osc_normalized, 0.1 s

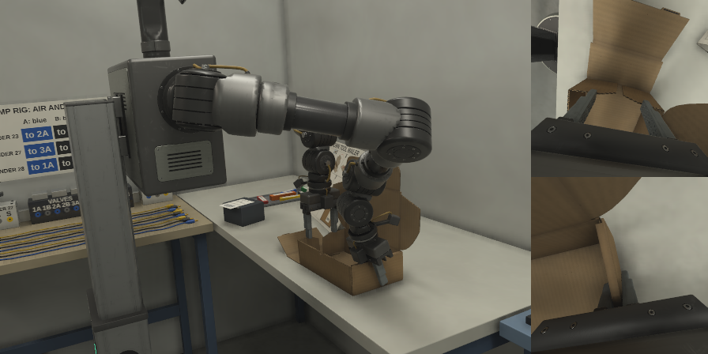R 502 -202 23, 34 0 -94, 5 -100 2, 9. L 481 44 85, 0 0 -100, 100 7 0, 78. Base. Camera -185 -1114 540, 39 90 -21, 91 -41 -7

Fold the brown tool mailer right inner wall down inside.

[0.009, -0.001, 0.004, 0.006, -0.073, 0.009, 0.88, 0.000, 0.000, 0.000, 0.000, 0.000, 0.000, -0.46, 0.000, 0.000, 0.000]
